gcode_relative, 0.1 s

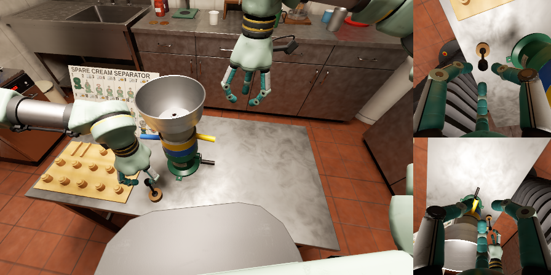R 464 -143 1131, 0 0 -100, -92 39 0, 38, tips 0 -27 146, 23 13 146, -23 13 146. L 369 158 924, 0 0 -100, 100 -3 0, 37, tips 0 26 146, 23 -13 147, -23 -13 146. Base. Head -6 50. Camera 103 -8 1411, 64 -7 -77, -10 -99 0

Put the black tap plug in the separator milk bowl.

T1 G91 G1 X-4.5 Y-18.4 Z-12.3 A0.0 B0.0 C0.0 S38.1
T2 G91 G1 X0.0 Y0.0 Z0.0 A0.0 B0.0 C0.0 S37.0
